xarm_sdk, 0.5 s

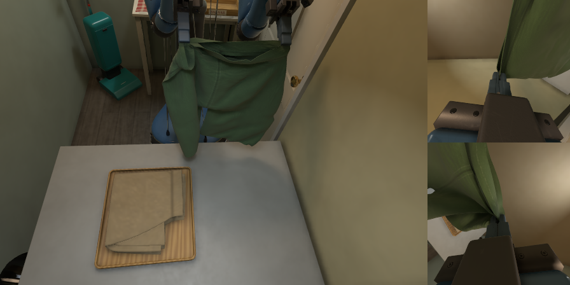R 632 -70 569, 85 1 -53, 53 1 85, 5. L 632 210 570, 85 0 -53, -53 -1 -85, 3. Base. Camera 1207 -99 937, -55 15 -82, 12 99 10
right.set_servo_cartesian([631.9, -69.7, 569.1, 122.0, 0.2, 90.5])
right.set_gripper_position(47)
left.set_servo_cartesian([632.3, 210.0, 569.8, -122.1, -0.3, -89.9])
left.set_gripper_position(25)
base.move(0.0, 0.0, 0.0)

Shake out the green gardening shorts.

right.set_servo_cartesian([628.4, -70.3, 571.2, 121.9, 0.2, 90.3])
right.set_gripper_position(0)
left.set_servo_cartesian([628.9, 210.4, 571.5, -122.0, -0.2, -89.8])
left.set_gripper_position(8)
